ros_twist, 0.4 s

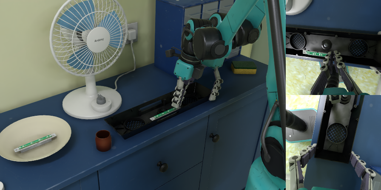R 406 -289 23, 8 23 -97, 95 -32 0, 100. L 425 -143 50, 18 5 -98, -1 -100 -6, 5. Camera 37 644 599, 48 -71 -52, -83 -56 0

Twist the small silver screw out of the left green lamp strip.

right_twist: {linear: {x: 0.000, y: 0.000, z: 0.000}, angular: {x: 0.00, y: 0.00, z: 0.00}}
right_gripper: {position: 0.096}
left_twist: {linear: {x: 0.001, y: 0.002, z: 0.018}, angular: {x: -0.01, y: 0.00, z: 0.67}}
left_gripper: {position: 0.020}
